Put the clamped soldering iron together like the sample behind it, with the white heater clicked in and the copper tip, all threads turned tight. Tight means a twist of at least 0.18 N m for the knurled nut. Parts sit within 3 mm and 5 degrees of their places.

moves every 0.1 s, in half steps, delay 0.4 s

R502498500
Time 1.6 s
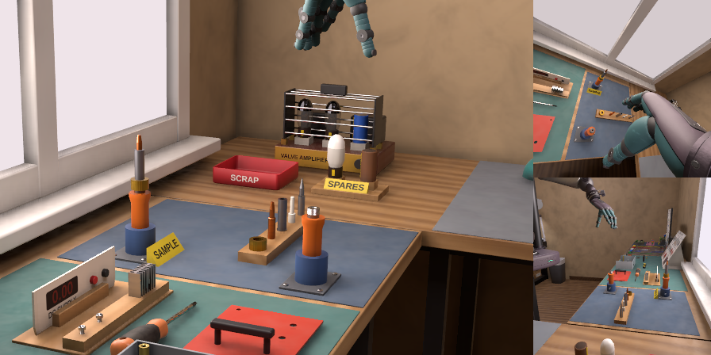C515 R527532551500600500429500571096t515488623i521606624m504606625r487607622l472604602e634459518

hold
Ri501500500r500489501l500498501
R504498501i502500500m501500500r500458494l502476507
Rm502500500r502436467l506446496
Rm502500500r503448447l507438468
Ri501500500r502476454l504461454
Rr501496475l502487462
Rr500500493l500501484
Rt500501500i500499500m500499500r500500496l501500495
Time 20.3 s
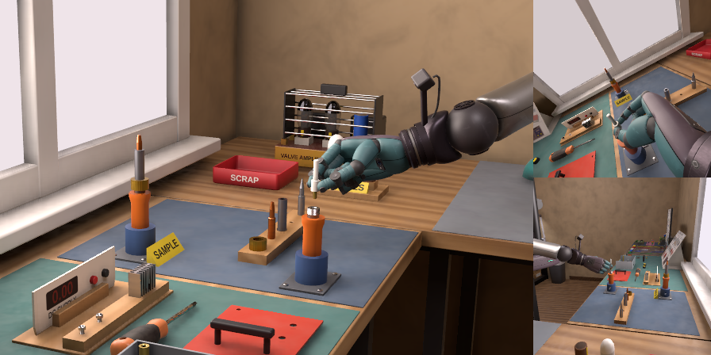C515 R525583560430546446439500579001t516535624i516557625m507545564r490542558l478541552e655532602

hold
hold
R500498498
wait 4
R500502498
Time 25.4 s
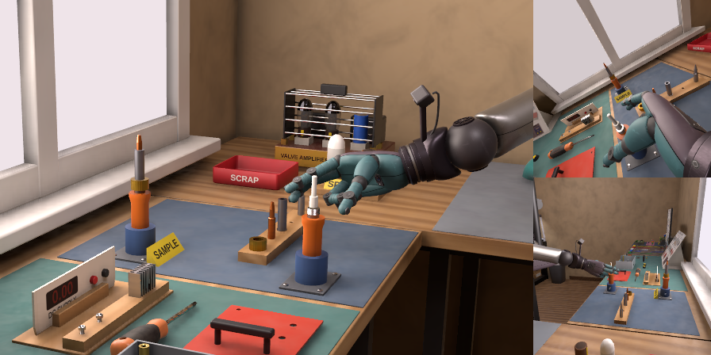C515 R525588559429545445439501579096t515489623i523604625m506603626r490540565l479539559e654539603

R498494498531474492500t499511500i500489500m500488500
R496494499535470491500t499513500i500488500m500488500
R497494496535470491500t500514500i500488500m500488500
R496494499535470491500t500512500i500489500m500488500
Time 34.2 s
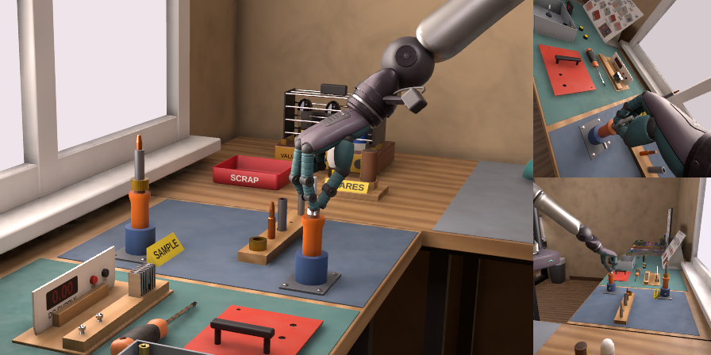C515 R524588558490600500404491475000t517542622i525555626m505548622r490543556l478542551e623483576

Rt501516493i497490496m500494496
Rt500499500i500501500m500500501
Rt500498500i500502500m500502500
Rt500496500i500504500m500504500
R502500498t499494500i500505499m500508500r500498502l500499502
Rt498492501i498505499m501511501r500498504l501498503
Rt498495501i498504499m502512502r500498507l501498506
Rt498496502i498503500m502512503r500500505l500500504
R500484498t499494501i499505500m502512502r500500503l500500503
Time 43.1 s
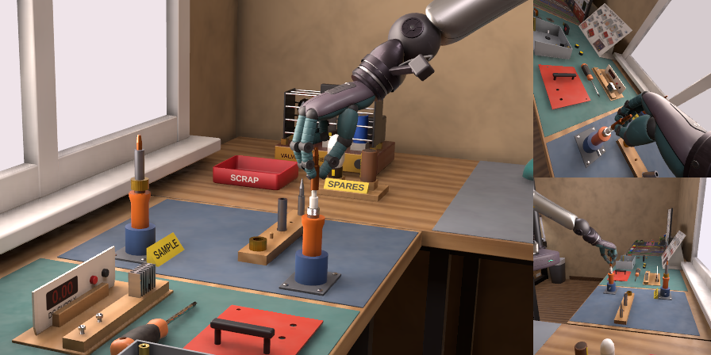C515 R524578559485598491405483475000t516541623i524560625m506553625r490543556l478542551e633486580

hold
hold
hold
Rt501507498i498491497
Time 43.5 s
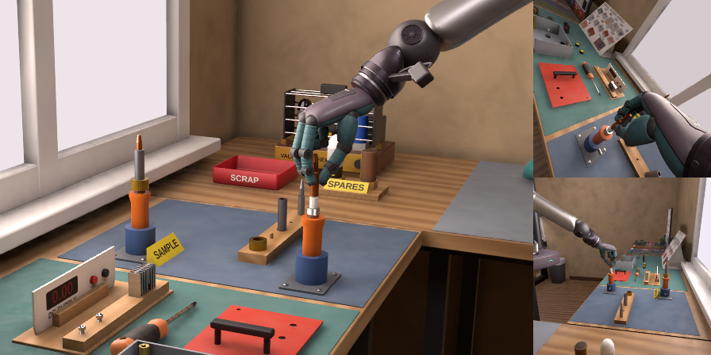C515 R524580559484598491405483475001t516541623i524560626m506553625r490543556l478542551e632487581

Rt501503499i499496499
Rt500499500i500501500
Rt500497500i500503500m500503500
Rt500497500i500503500m500504500
hold
R502498498t500497500i500502500m500504501
R502480498t500490501i500508500m500512501r500498504l501498502
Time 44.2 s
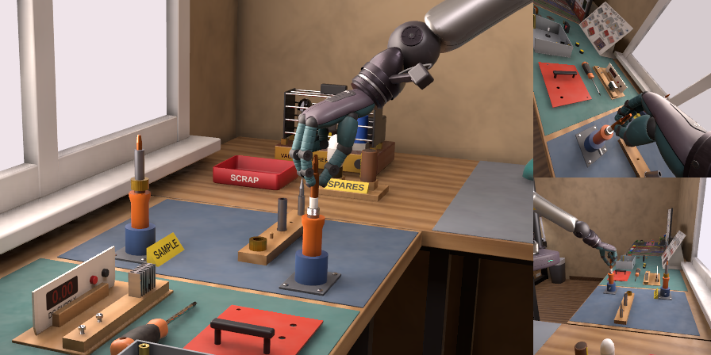C515 R524580559484598491405483475002t516540623i524561626m506554624r490543556l478542551e632487581

R502458500t499489501i500507500r500499504l501497503
R501430510t499491501i499503500r500498507l501498506
R497414523r500500504l500499505
R491436550t500498500
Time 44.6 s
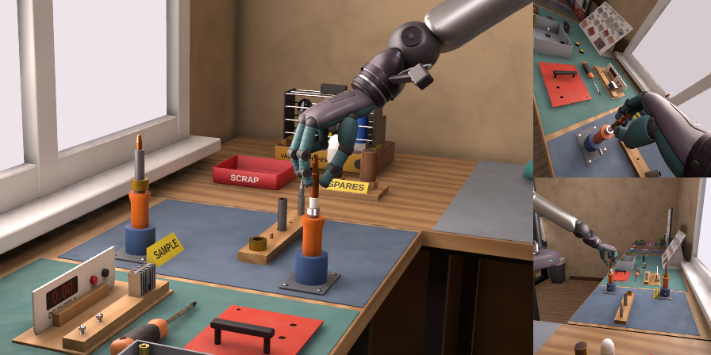C515 R524580559485598491405483475009t516537623i524564626m506558625r490543556l478542551e632487581

R485476581502500498500r500500502l500500502
R480518604504500497500t500499500r500500502l500500502
R478542616507500495500r500500502
R478552616509500495500r500500502
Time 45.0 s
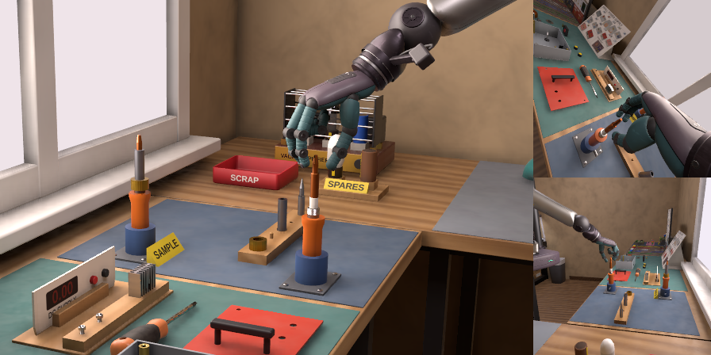C515 R524572560484598491405483475028t515526624i524570626m506569625r490541562l479539556e635484579

R478554616509500495500l501500501e468564547
R478556616509502495500r500499501
R480558616509502495500
R481564610509502495500
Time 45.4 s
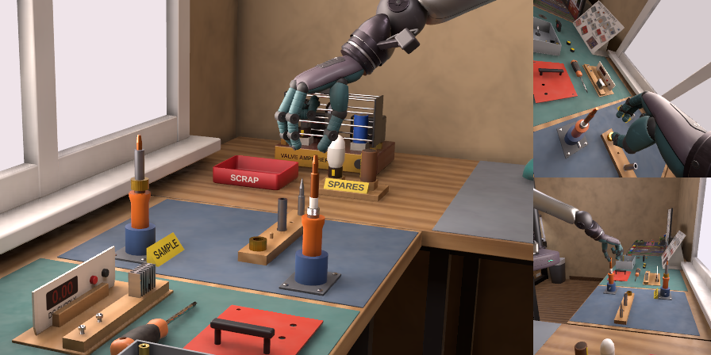C515 R521571574486599492404484475028t515526624i523569626m506569625r490541564l478539559e634489583

R481572599510500497500
R486574577508500497500
R491566550
R495546525
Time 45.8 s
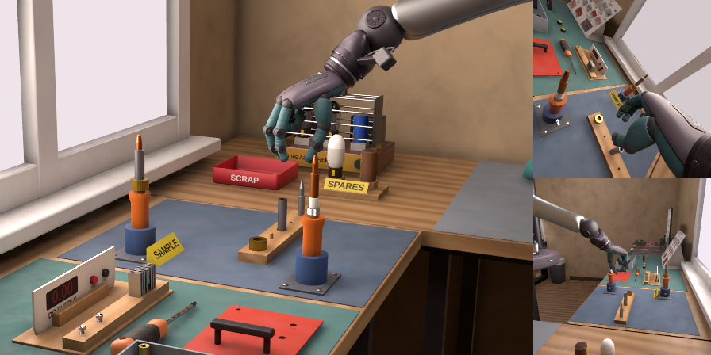C515 R517580593489599497404489475028t515525624i523569626m506569625r490541566l479539560e629499590

hold
R500510502
R502502500
hold
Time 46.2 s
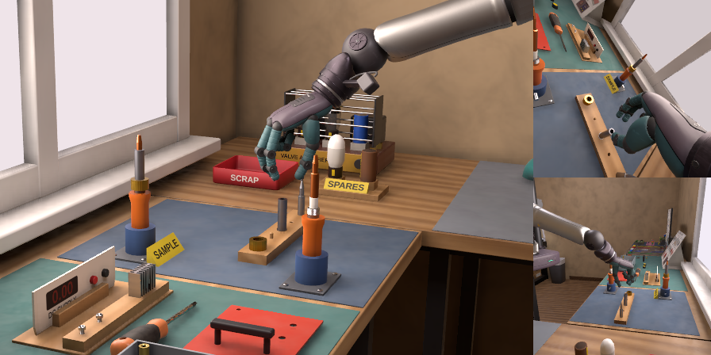C515 R514591607491600501404492474028t515525624i523569626m506569625r490540566l479539560e624509595

hold
R502516498t500505500i500494500m500495500
R500534498
R500550498t500502500i500498500m500498500
